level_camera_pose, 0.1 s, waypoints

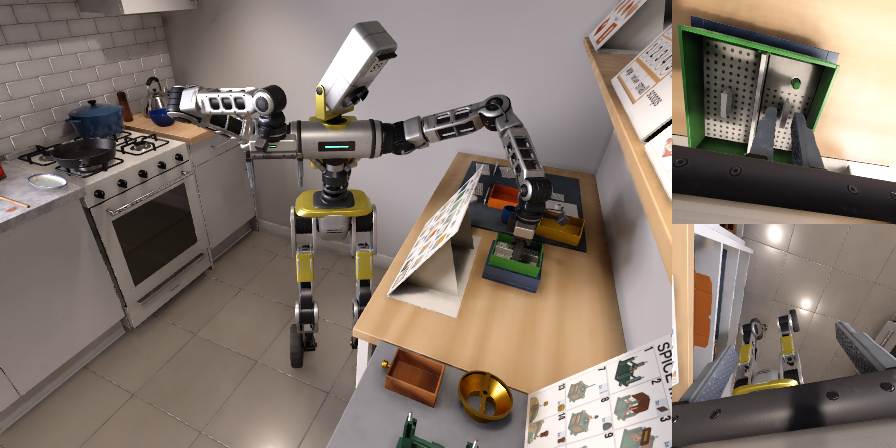R -151 448 913, 0 100 0, -100 0 -7, 110. L 520 669 898, 1 100 0, -47 0 -88, 18. Base. Camera 1632, 0 53 85, 100 0 0
R462612478500600500400500493110 L630667474501600500453500412018 B500500500

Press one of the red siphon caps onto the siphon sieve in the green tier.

L630663475500600500453500412018
